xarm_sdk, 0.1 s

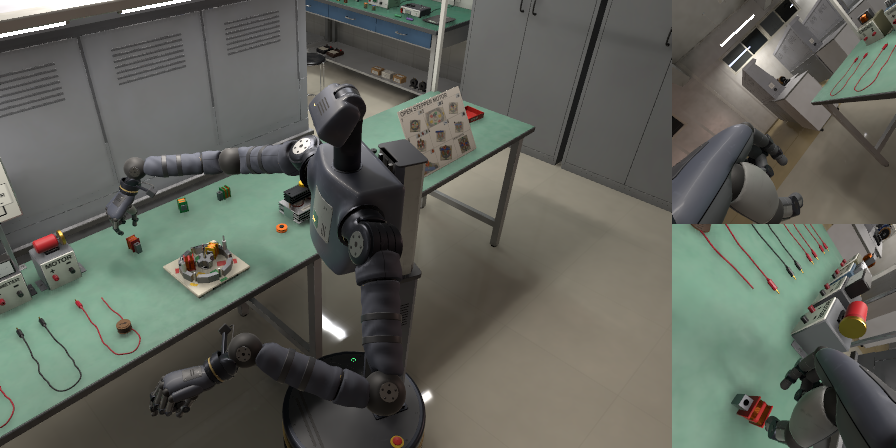R 633 -521 888, -8 -23 -97, 88 44 -18, 22, tips 15 21 124, 15 73 125, 6 43 74, -10 40 66, -21 39 60. L 600 328 972, 46 9 -88, -89 9 -45, 23, tips 15 -20 124, 15 -73 125, 6 -43 74, -10 -40 66, -22 -39 59. Base. Camera 533 1122 1997, -30 -75 -59, -93 37 1
right.set_servo_cartesian([632.7, -521.5, 887.8, -169.5, 9.6, 118.3])
right.set_gripper_position(195)
right.move_thumb(15.3, 20.9, 124.1)
right.move_index(15.0, 72.7, 125.3)
right.move_middle(6.4, 43.3, 74.3)
right.move_ring(-9.7, 40.2, 65.7)
right.move_little(-21.1, 38.9, 59.5)
left.set_servo_cartesian([599.9, 328.1, 972.4, -152.9, 7.0, -92.0])
left.set_gripper_position(201)
left.move_thumb(15.2, -20.4, 124.0)
left.move_index(14.7, -73.0, 125.2)
left.move_middle(6.4, -43.3, 74.1)
left.move_ring(-9.9, -40.0, 65.8)
left.move_little(-21.6, -39.2, 59.5)
base.move(0.0, 0.0, 0.0)

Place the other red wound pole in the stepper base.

right.set_servo_cartesian([632.0, -520.9, 887.8, -169.5, 9.9, 118.5])
right.set_gripper_position(193)
right.move_thumb(14.6, 20.3, 124.2)
right.move_index(14.9, 73.0, 125.3)
right.move_middle(6.3, 43.4, 74.5)
right.move_ring(-9.7, 40.1, 65.7)
right.move_little(-20.9, 38.8, 59.5)
left.set_servo_cartesian([599.5, 327.7, 972.8, -152.9, 7.0, -92.0])
left.set_gripper_position(203)
left.move_thumb(14.5, -19.7, 124.0)
left.move_middle(6.3, -43.4, 74.4)
left.move_ring(-10.0, -39.9, 65.7)
left.move_little(-20.9, -39.2, 58.9)
